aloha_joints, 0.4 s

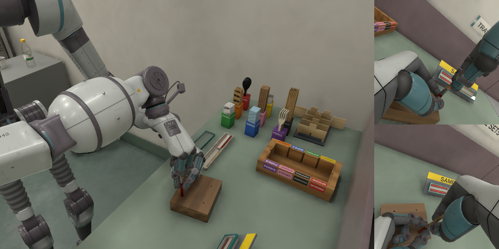R joints 86 3 -93 100 37 -101 109, 581 235 150, -1 2 -100, 97 -25 -1, 0, tips 20 45 153, 25 68 155, 9 55 79. L joints -4 23 5 116 57 -28 43, 578 246 84, 47 -81 -35, -87 -50 0, 0, tips 22 -45 153, 25 -68 155, 9 -56 78. Torso joints 533. Camera 976 -158 706, -56 59 -58, 73 68 0
[-0.063, 0.408, 0.085, 2.021, 0.994, -0.481, 0.750, 0.00, 0.022, -0.045, 0.153, 0.025, -0.068, 0.155, 0.009, -0.056, 0.078, 1.507, 0.058, -1.626, 1.744, 0.642, -1.769, 1.900, 0.00, 0.020, 0.045, 0.153, 0.025, 0.068, 0.155, 0.009, 0.055, 0.079, 0.533]

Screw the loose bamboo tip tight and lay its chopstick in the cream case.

[-0.062, 0.407, 0.084, 2.020, 0.993, -0.480, 0.750, 0.00, 0.023, -0.057, 0.150, 0.027, -0.056, 0.150, 0.009, -0.056, 0.078, 1.528, 0.067, -1.651, 1.760, 0.637, -1.722, 1.849, 0.00, 0.021, 0.042, 0.153, 0.024, 0.071, 0.155, 0.009, 0.055, 0.079, 0.533]
